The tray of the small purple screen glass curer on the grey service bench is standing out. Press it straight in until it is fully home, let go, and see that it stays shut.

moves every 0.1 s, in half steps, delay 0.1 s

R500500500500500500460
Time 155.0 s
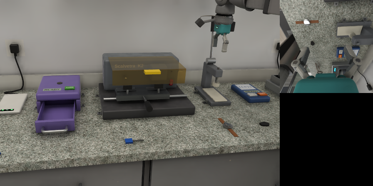C523 R578563510500600500481500598070e592514489

R487500494500500500460
R469500486500500500460
R449500475500500500460
R433500468500500500460
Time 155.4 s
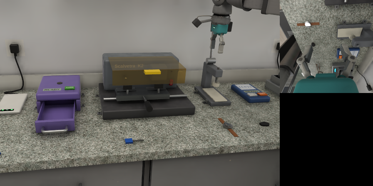C523 R573563508500600500481500598054e589514487

R418500461500500500460
R407500455500500500460
R404500454
R404500454
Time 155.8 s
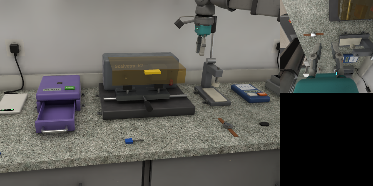C523 R555563499501600500481500598017e574514481

R402500453
R400500451
R402500453
R402500453
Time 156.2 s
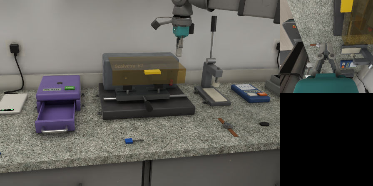C523 R534563489501600500481500598000e556514473

R402500453
R400500451
R400500451
R402500453
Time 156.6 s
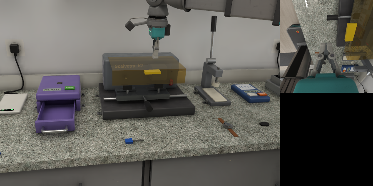C523 R512563478501600500481500598000e536514465

R404500454
R402500453
R400500453
R402500453
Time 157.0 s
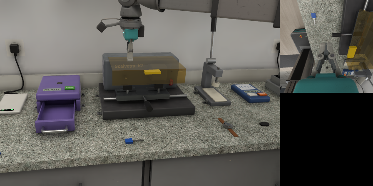C523 R491563468501600500481500598000e516514457

R404500454
R402500451
R400500451
R402500453
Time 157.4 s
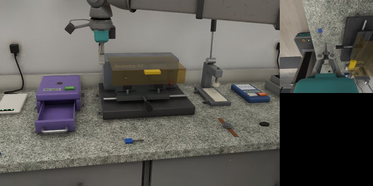C523 R469563458501600500481500598000e495514449

R404500454
R404500454
R409500456
R418500461
